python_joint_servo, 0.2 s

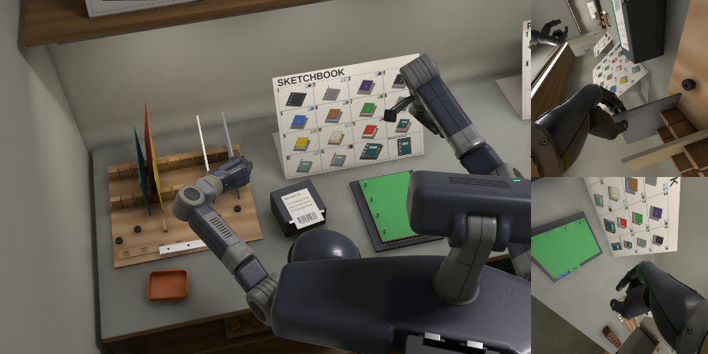R joints -23 90 -44 25 22 -99 -15, 621 19 290, -10 -65 -75, 73 47 -50, 9, tips 15 30 124, 15 64 126, 6 44 74, -10 40 66, -21 39 60. L joints 57 33 -1 69 70 -81 -147, 536 524 141, 86 29 -42, -34 94 -4, 11, tips 15 -34 124, 23 -60 125, 6 -60 125, -10 -40 66, -22 -39 59. Torso joints 602. Base. Camera -494 141 1422, 61 18 -77, 23 -97 -4
right.servo_j([-0.399, 1.568, -0.766, 0.436, 0.382, -1.729, -0.255])
right.gripper.move(0.009)
right.move_thumb(0.015, 0.030, 0.124)
right.move_index(0.015, 0.064, 0.126)
right.move_middle(0.006, 0.044, 0.074)
right.move_ring(-0.010, 0.040, 0.066)
right.move_little(-0.021, 0.039, 0.060)
left.servo_j([0.992, 0.571, -0.021, 1.203, 1.222, -1.405, -2.564])
left.gripper.move(0.011)
left.move_thumb(0.015, -0.034, 0.124)
left.move_index(0.023, -0.060, 0.125)
left.move_middle(0.006, -0.060, 0.125)
left.move_ring(-0.010, -0.040, 0.066)
left.move_little(-0.022, -0.039, 0.059)
torso.move(0.602)
base.move(0.000, 0.000, 0.000)

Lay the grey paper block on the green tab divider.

right.move_index(0.016, 0.064, 0.126)
left.servo_j([0.992, 0.569, -0.021, 1.204, 1.222, -1.406, -2.564])
left.gripper.move(0.004)
left.move_thumb(0.015, -0.038, 0.124)
left.move_index(0.023, -0.057, 0.125)
left.move_middle(0.006, -0.056, 0.125)
left.move_little(-0.021, -0.039, 0.059)
